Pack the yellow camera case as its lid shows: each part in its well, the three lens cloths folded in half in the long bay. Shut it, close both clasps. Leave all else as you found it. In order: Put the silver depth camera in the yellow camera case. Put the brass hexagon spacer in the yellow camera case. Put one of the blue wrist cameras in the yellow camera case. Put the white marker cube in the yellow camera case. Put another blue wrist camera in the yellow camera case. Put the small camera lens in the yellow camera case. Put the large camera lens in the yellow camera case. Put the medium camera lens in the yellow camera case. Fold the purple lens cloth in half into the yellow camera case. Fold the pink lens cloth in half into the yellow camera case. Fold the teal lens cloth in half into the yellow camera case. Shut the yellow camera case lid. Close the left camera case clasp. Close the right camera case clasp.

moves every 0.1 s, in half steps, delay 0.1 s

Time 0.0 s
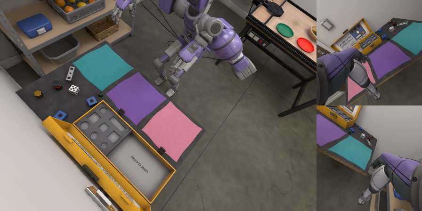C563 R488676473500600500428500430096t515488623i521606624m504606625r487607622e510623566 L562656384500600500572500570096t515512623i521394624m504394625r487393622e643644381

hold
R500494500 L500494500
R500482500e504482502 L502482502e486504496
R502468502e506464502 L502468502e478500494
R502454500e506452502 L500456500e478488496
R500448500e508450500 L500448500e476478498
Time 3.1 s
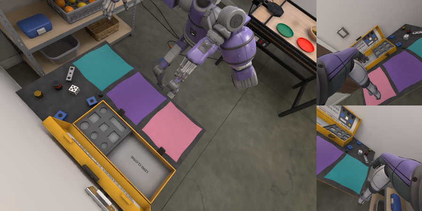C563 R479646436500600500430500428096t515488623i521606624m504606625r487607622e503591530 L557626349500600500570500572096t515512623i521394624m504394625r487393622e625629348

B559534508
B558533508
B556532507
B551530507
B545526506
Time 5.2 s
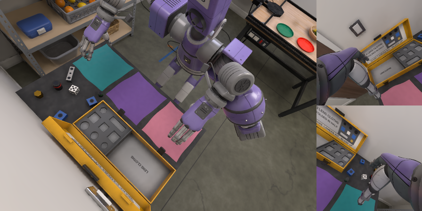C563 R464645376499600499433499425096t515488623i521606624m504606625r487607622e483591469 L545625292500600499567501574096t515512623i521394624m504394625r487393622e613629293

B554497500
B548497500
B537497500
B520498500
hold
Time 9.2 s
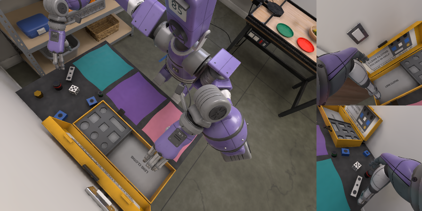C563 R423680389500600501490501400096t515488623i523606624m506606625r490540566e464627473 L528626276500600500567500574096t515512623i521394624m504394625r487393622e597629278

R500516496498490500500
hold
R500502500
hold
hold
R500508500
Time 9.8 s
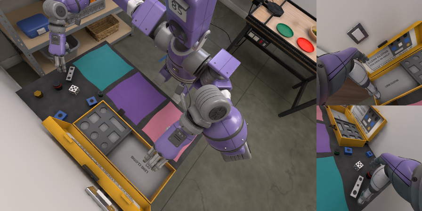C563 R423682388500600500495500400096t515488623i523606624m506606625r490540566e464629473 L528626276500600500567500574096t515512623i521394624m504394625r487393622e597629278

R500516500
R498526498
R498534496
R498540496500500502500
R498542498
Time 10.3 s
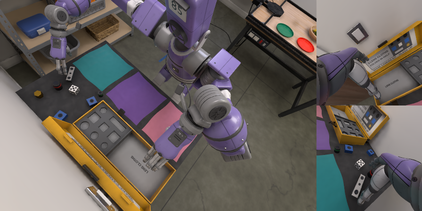C563 R423689387500600500495500400096t515488623i523606624m506606625r490540566e463630472 L528626276500600500567500574096t515512623i521394624m504394625r487393622e597629278

R498542498
R498542498
R498542498
R500542498
R500540500
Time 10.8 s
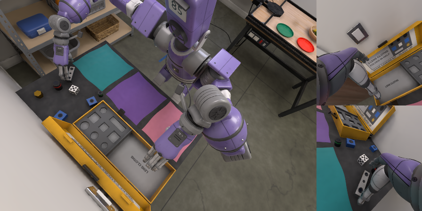C563 R423700387500600500495500400096t515488623i523606624m506606625r490540566e461633470 L528626276500600500567500574096t515512623i521394624m504394625r487393622e597629278

R500538500
R500528500
R500520500
hold
hold
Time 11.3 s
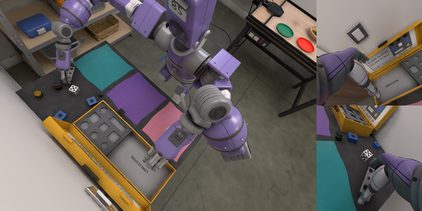C563 R423707387500600500495500400096t515488623i523606624m506606625r490540566e460635469 L528626276500600500567500574096t515512623i521394624m504394625r487393622e597629278

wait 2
Rt500503501i500494501m500497500
Rt500505501i500492501m500495500
Ri501493501
Rt500504501i501495500m500495500
Rt500506500i500495500m500495500
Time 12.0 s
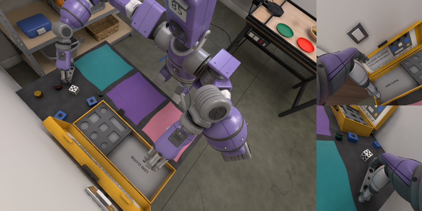C563 R423707387500600500495500400092t515493624i524598625m506602625r490540566e460635469 L528626276500600500567500574096t515512623i521394624m504394625r487393622e597629278

Ri499500500m500495500
Rt500501500i500501500m501495500
Rt500501500i500498500m501500500
Rt500509502i500493501m500497500r500500499
Rt500517502i500492501m500494500r500500497
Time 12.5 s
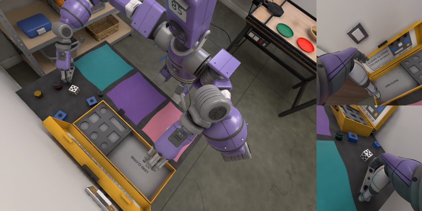C563 R423707387500600500495500400088t515494624i524596625m507597625r490540566e460635469 L528626276500600500567500574096t515512623i521394624m504394625r487393622e597629278

Rt500522502i499490501m499491500
Rr500500497
Rt501519501i499489501m500491500r500500497
hold
Rr500500497
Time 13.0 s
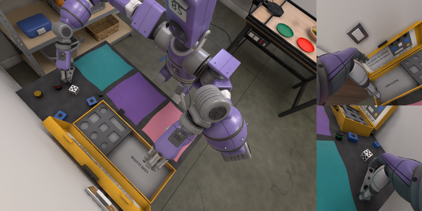C563 R423707387500600500495500400085t515497624i524596625m506597625r490540561e460635469 L528626276500600500567500574096t515512623i521394624m504394625r487393622e597629278

R500498500
R500486500500498500500r500501497
R500470500500496500500
R500450500502494500500
R500436500502492500500r500501498
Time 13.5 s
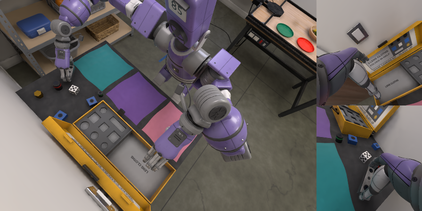C563 R423701387500600500497500400085t515497624i524596625m506597625r490541557e461634470 L528626276500600500567500574096t515512623i521394624m504394625r487393622e597629278

R500424498500490500500
R506426494500490498500
R518442480500488498500m499491500r500501499
R532462466500484500500
R546480452500482500500
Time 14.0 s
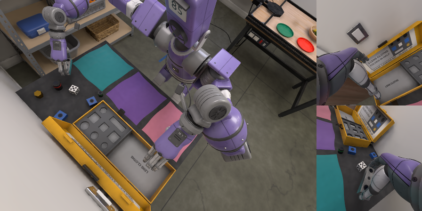C563 R426685383500600501508501400085t515497624i523596625m506597625r490543555e460633469 L528626276500600500567500574096t515512623i521394624m504394625r487393622e597629278

R552492444500482500500
R556498440500480498500
R558498440500480498500
R558500440500480500500
R558498438498480500500e476532452
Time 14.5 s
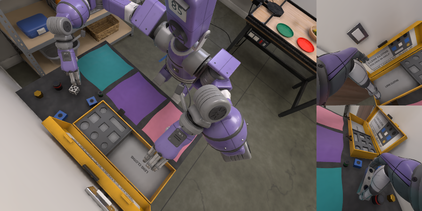C563 R441684368500600501526501404085t515497624i523596625m506597625r490543555e454643459 L528626276500600500567500574096t515512623i521394624m504394625r487393622e597629278

R558498440498480500500e476526446
R558498440500478500500
R558498440500478500500
R558498440500480500500
R558500440500480498500
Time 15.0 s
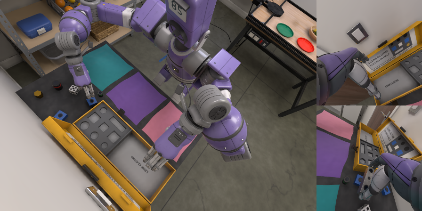C563 R457683352500600501544501410085t515497624i523596625m506597625r490543555e449651443 L528626276500600500567500574096t515512623i521394624m504394625r487393622e597629278

R560498438498480498500
R558498440498480500500
R556498440500480500500
R556498440500480500500
R558498438500480500500e500508418
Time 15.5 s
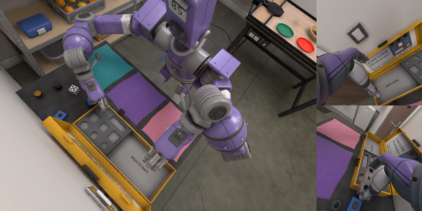C563 R473683335500600501561500420085t515497624i523596625m506597625r490543555e447658422 L528626276500600500567500574096t515512623i521394624m504394625r487393622e597629278

R556498442498480500500
R560500440498480500500
R558504442500482500500
R552512446500486500500
R542526458500490500500
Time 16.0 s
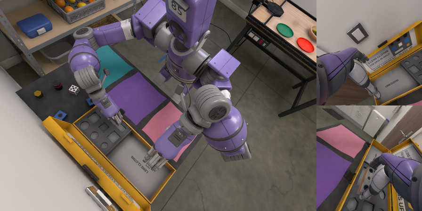C563 R488684320500600501573501432085t515497624i523596625m506597625r490543555e450660401 L528626276500600500567500574096t515512623i521394624m504394625r487393622e597629278

R530540472
R516542486
R504532496
R502520500
hold
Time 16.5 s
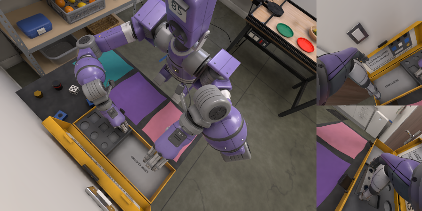C563 R492693316500600501574501433085t515497624i523596625m506597625r490543555e453664398 L528626276500600500567500574096t515512623i521394624m504394625r487393622e597629278

hold
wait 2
R498500500498502500500
R498502500498504500500
R500504500
R500506500
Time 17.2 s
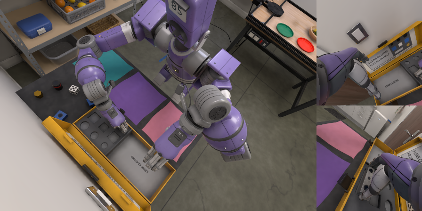C563 R492693316500600500573500432085t515497624i523596625m506597625r490543555e452665399 L528626276500600500567500574096t515512623i521394624m504394625r487393622e597629278

R500506500
R500506502
R500506502
R500506500
R500508500
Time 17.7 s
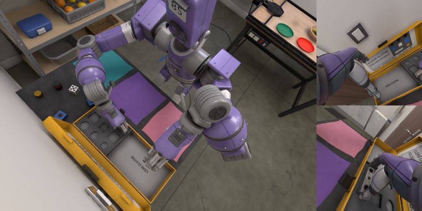C563 R492695316500600500573500432085t515497624i523596625m506597625r490543555e453665399 L528626276500600500567500574096t515512623i521394624m504394625r487393622e597629278

R500506500
R500506500
R500506500
R498506500
hold
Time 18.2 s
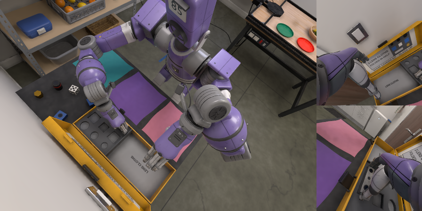C563 R492697316500600499573499432085t515497624i523596625m506597625r490543555e453666399 L528626276500600500567500574096t515512623i521394624m504394625r487393622e597629278

R500500500500500500500
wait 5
Rt500518501i500490501
Rt500508501i500495501m500496500
Rt500499500i500501500m500501500
hold
Rt500499500i500502500m500502500
Rt500499500i500502500m500502500
Rt500497500i500503500m500504500
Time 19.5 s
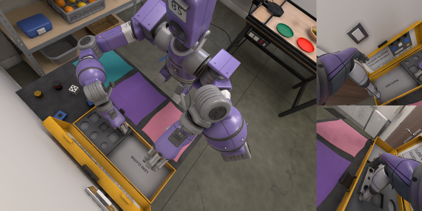C563 R492697316500600499573499432091t515494624i524599625m506599625r490543555e453666399 L528626276500600500567500574096t515512623i521394624m504394625r487393622e597629278

Rt500496500m500505500r500498504
Ri500503500r500497506
Rm500501500r500497507
Rr500499506
Rr500500505
Rm501500500r500501503
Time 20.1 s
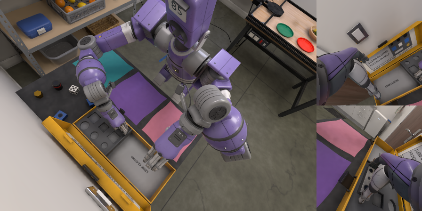C563 R492697316500600499573499432096t515490624i524603625m506603625r490539564e453666399 L528626276500600500567500574096t515512623i521394624m504394625r487393622e597629278

hold
hold
R500486500
R500472500
R498454500
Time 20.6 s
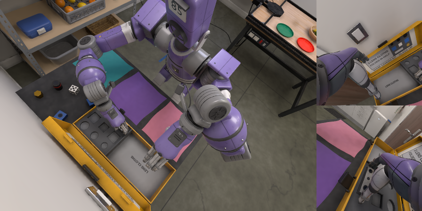C563 R492694316500600499573499432096t515490624i524603625m507603625r490540566e453665399 L528626276500600500567500574096t515512623i521394624m504394625r487393622e597629278

R496442502502502500500
R484446508502506500500
R466458512500512500500t500504500i500496500m500497500
R446478520500518500500t500510500i500490500m500491500
R432494526500520500500t500513500i500487500m500488500
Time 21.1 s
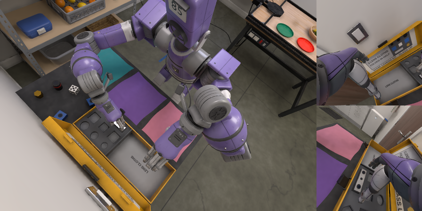C563 R485682319500600500567500426089t515495624i524598625m507600625r490540566e450659401 L528626276500600500567500574096t515512623i521394624m504394625r487393622e597629278

R426502530500522500500t500513500i500488500m500488500
R424502530500524500500t500513500i500488500m500488500
R426502530500524500500t500513500i500488500m500488500
R424502530500524500500t500511500i500489500m500488500e492486550
R426502530502524500500t500503500i500495500m500495500
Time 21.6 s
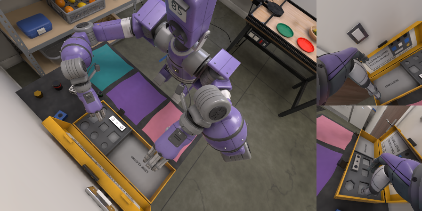C563 R467682326500600500552499414053t515513624i524580625m507582625r490540566e447659413 L528626276500600500567500574096t515512623i521394624m504394625r487393622e597629278

R426502528500524500500t500502500i500497500m500495500
R426502528500524500500t500499500m500499500
R426502530500524502500t500506500i500496500m500497500r500500499
R426502530502524500500t500502500i500499500m500499500r500500501
R426502528500524500500t500506500i500497500m500497500r500500499
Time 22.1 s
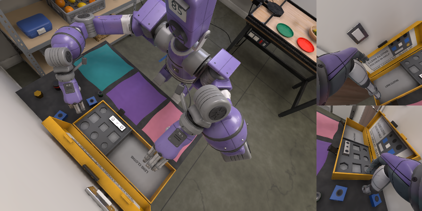C563 R445683334500600500529500404041t515519624i523574625m507576625r490540565e446656426 L528626276500600500567500574096t515512623i521394624m504394625r487393622e597629278

R424502528500524500500t500499500i500502500m499500500r500500501
R426502530500524502500t500499500m500501500
R426502530500524502500m500501500
R428502530502522500500
R426502528502524500500e498486512
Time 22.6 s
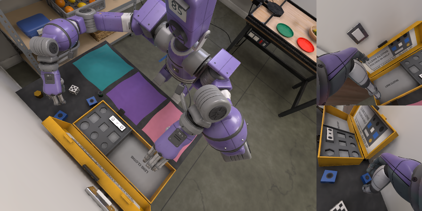C563 R427683341500600500510500400042t515518624i524575625m506576625r490540566e447654431 L528626276500600500567500574096t515512623i521394624m504394625r487393622e597629278

R424502528500524502500
R424502530500524502500
R426502530500524500500
R426502530500524500500
R428506526500522502500
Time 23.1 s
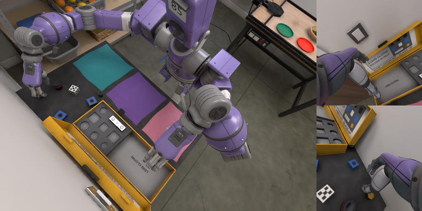C563 R405684350501600500485500401043t515518624i524576625m506576625r490540566e446652433 L528626276500600500567500574096t515512623i521394624m504394625r487393622e597629278

R436518520500518502500
R446532512500514502500
R462546504500508500500
R476556500500504500500
R490552498
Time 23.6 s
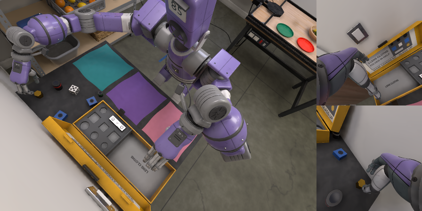C563 R392693353501600500475500403043t515518624i524576625m506576625r490540566e446654429 L528626276500600500567500574096t515512623i521394624m504394625r487393622e597629278

R498538500
R500518500
hold
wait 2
R500502498
R500508498
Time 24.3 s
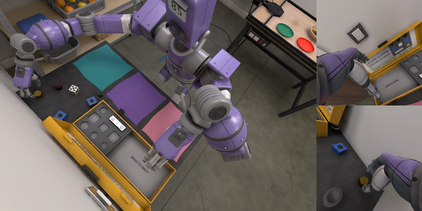C563 R392699353500600500475500403043t515518624i524576625m506576625r490540566e447656428 L528626276500600500567500574096t515512623i521394624m504394625r487393622e597629278

R500514498
R500518498
R502520498
R502522500
R500522500500500502500
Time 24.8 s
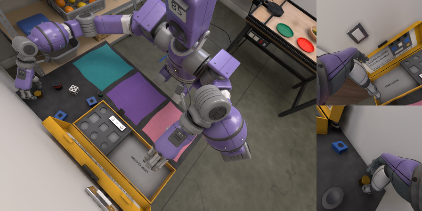C563 R392703352500600500474500403043t515518624i524576625m506576625r490540566e447658428 L528626276500600500567500574096t515512623i521394624m504394625r487393622e597629278

R500520500
R500514500
R500510500
hold
R500502500
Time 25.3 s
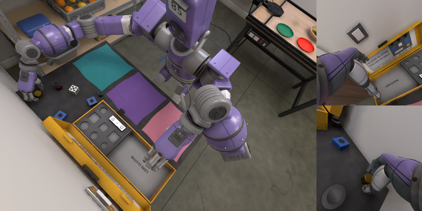C563 R392707352500600500474500403043t515518624i524576625m506576625r490540566e448660428 L528626276500600500567500574096t515512623i521394624m504394625r487393622e597629278

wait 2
Rt500505500i500495500m500495500
hold
Rt500505500i500495500m500495500
Rt500504500i500495500m500495500
Rt500504500i500495500m500495500
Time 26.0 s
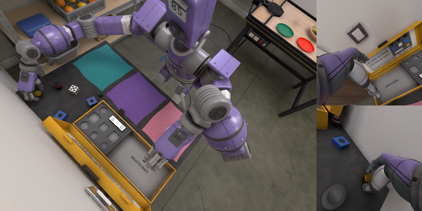C563 R392707352500600500474500403033t515523624i524571625m506571625r490540566e448660428 L528626276500600500567500574096t515512623i521394624m504394625r487393622e597629278

Ri500495500m500495500
Rt500501500i500495500m500501500
Rt500503499i500499499m500499499
Rt501510498i500497499m500496498r500500498
Rt501517496i499494498m500492497r500500497
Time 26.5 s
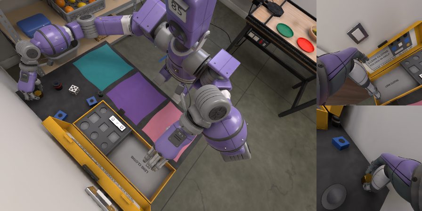C563 R392707352500600500474500403027t515525624i524566625m506568625r490540566e448660428 L528626276500600500567500574096t515512623i521394624m504394625r487393622e597629278

Rt501517496i499492498m500492498
Ri499491498m499491498r500500497
Rr500500497
Rt501517495
Rm500492497r500500497
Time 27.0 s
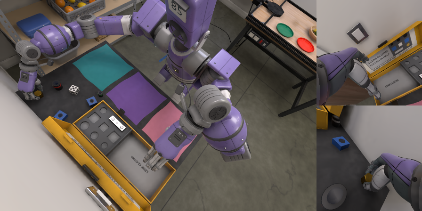C563 R392707352500600500474500403025t515526624i524565625m506566625r490540561e448660428 L528626276500600500567500574096t515512623i521394624m504394625r487393622e597629278

R500494500
R500480500e496486502
R502462500r500501497e494478506
R508444502500498500500
R518434502500496500500
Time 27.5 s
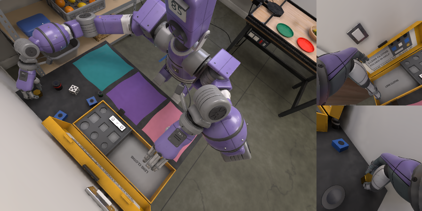C563 R392702352500600500475500403025t515526624i524565625m506566625r490541558e447656429 L528626276500600500567500574096t515512623i521394624m504394625r487393622e597629278

R530430498500492500500r500501499
R542438496500490498500
R554448494500488498500
R562460490500486500500
R568476486500486500500
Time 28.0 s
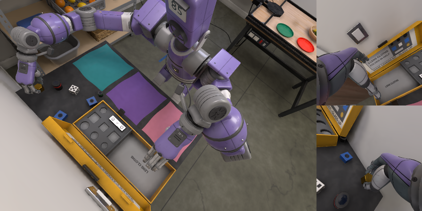C563 R403686351500600500483500401025t515526624i524565625m506566625r490542556e447652434 L528626276500600500567500574096t515512623i521394624m504394625r487393622e597629278

R572490482500486498500
R576496480500486498500
R578498480500484498500
R578498480500484500500e502498510
R576498480500484500500
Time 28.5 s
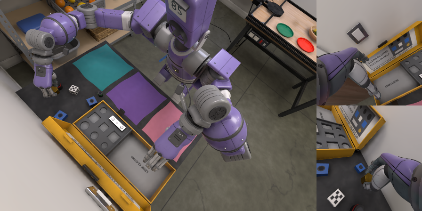C563 R423684347500600500496500400025t515526624i524565625m506566625r490542556e447652438 L528626276500600500567500574096t515512623i521394624m504394625r487393622e597629278

R576498480500486498500
R576498478500486498500
R578500478500484498500t502517496r500501500
R576498480500484500500
R576498480500486500500
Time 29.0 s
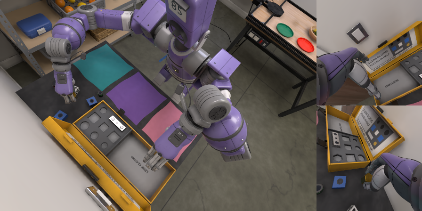C563 R443684341500600500510500401025t515526624i524565625m506566625r490543556e447654435 L528626276500600500567500574096t515512623i521394624m504394625r487393622e597629278

R576498480500486498500
R576498480500486498500
R576500480500486500500
R572506480500486500500e498508470
R562516480500490498500e500510474
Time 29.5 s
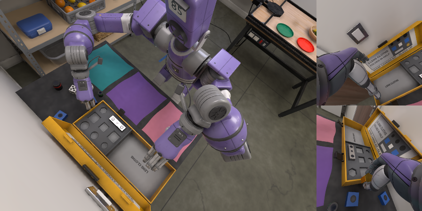C563 R464684336500600500523501403025t515526624i524565625m506566625r490543556e447657428 L528626276500600500567500574096t515512623i521394624m504394625r487393622e597629278

R548530482500494498500
R532538488
R514536494
R502524498
hold
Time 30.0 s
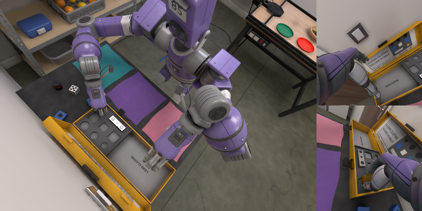C563 R473692333500600501527501404025t516526625i524565625m506566625r490543556e448661425 L528626276500600500567500574096t515512623i521394624m504394625r487393622e597629278

hold
hold
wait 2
R500502502
R502506502
R502506502
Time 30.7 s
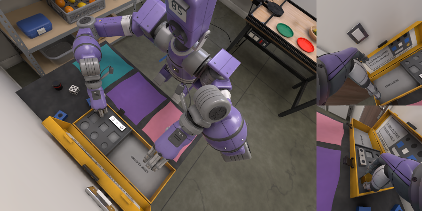C563 R473693333500600500527500404025t516526625i524565625m506566625r490543556e448662426 L528626276500600500567500574096t515512623i521394624m504394625r487393622e597629278

R500506500
R500508500
R500508500
R500506500
R500506500
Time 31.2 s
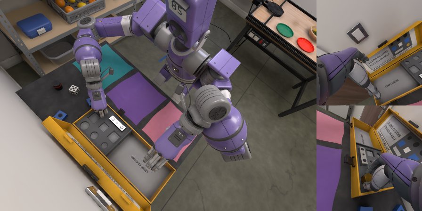C563 R473695333500600500527500404025t516526625i524565625m506566625r490543556e449662426 L528626276500600500567500574096t515512623i521394624m504394625r487393622e597629278

R500508500
R500508500
R500506500
R500498500
hold
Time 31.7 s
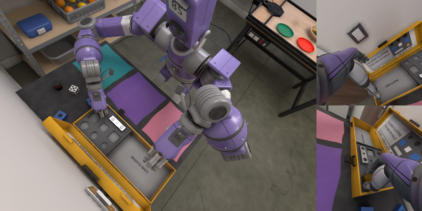C563 R473696333500600501527500404025t516526625i524565625m506566625r490543556e449663426 L528626276500600500567500574096t515512623i521394624m504394625r487393622e597629278

hold
hold
hold
hold
R500500500t501510497i499495498m500495498
Rt500502500i500499500m500499500
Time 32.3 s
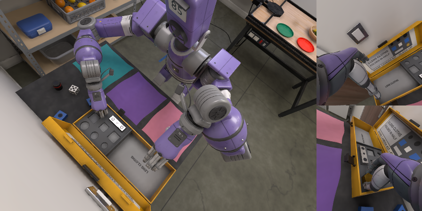C563 R473696333500600500527500404025t516526625i524565625m506566625r490543556e449663426 L528626276500600500567500574096t515512623i521394624m504394625r487393622e597629278

Rt500499500i500501500m500501500
Rt500499500i500502500m500502500
Rt500499500i500502500m500502500
Rt500498500i500503500m500503500
Rt500495500i500506500m500505500r500499503
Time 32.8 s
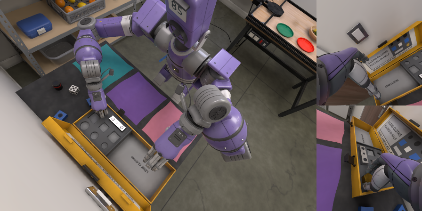C563 R473696333500600500527500404030t516524625i524568625m506569626r490543556e449663426 L528626276500600500567500574096t515512623i521394624m504394625r487393622e597629278

Rt500496500i500505500m500504500r500498506
Rt500498500r500497507
Rr500498506
hold
Rr500500502
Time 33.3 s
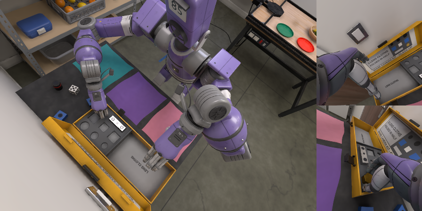C563 R473696333500600500527500404038t515520625i524573626m506573626r490540564e449663426 L528626276500600500567500574096t515512623i521394624m504394625r487393622e597629278

hold
Rr500500501
hold
R500496500
R500486500
R500474502
R500464502500502500500
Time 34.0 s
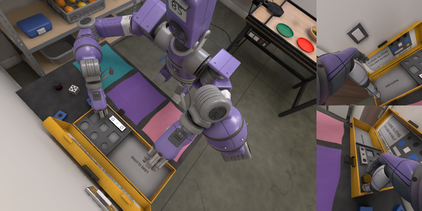C563 R473693333500600500527500404038t515520625i524573626m506573626r490540566e448662426 L528626276500600500567500574096t515512623i521394624m504394625r487393622e597629278

R496460504500506500500
R494466506500512500500
R490476508500520500500t500497500i499504500m500504500
R486488510500526500500t500492500i499508500m500508500
R486498514500530500500i500507500
